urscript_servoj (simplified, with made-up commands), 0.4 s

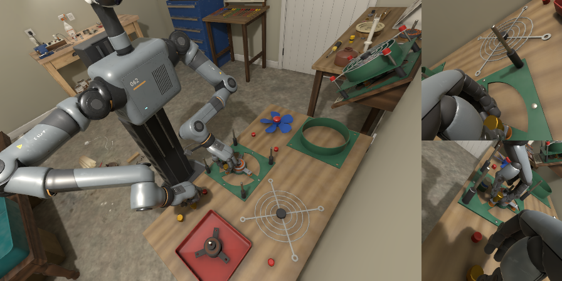R joints 19 93 -45 132 97 -35 -39, 403 -232 68, 0 0 -100, 31 95 0, 30, tips 17 24 124, 26 70 124, 6 70 124, -13 40 66. L joints 34 25 -75 114 1 -100 95, 433 -31 48, 0 0 -100, -98 -20 0, 16, tips 17 -31 123, 25 -62 124, 6 -64 124, -14 -43 56. Torso joints 656. Base. Camera 773 -376 731, -51 47 -72, 80 57 -20
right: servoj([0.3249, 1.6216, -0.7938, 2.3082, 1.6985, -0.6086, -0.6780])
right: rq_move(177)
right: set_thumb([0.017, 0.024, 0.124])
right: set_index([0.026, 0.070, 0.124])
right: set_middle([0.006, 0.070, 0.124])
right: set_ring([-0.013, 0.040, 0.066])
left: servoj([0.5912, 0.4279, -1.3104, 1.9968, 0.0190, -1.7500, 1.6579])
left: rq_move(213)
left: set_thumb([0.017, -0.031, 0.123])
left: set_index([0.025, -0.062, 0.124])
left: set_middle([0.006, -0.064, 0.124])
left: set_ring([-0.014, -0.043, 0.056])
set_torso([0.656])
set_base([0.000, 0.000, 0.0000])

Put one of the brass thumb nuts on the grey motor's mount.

right: servoj([0.3261, 1.6198, -0.7942, 2.3075, 1.6969, -0.6103, -0.6762])
right: rq_move(176)
right: set_index([0.025, 0.070, 0.124])
right: set_ring([-0.013, 0.040, 0.067])
left: servoj([0.5932, 0.4532, -1.3176, 2.0086, 0.0225, -1.7100, 1.6291])
left: rq_move(252)
left: set_thumb([0.020, -0.058, 0.112])
left: set_index([0.024, -0.049, 0.119])
left: set_middle([0.006, -0.050, 0.118])
left: set_ring([-0.013, -0.042, 0.057])
set_base([0.000, 0.000, 0.0001])
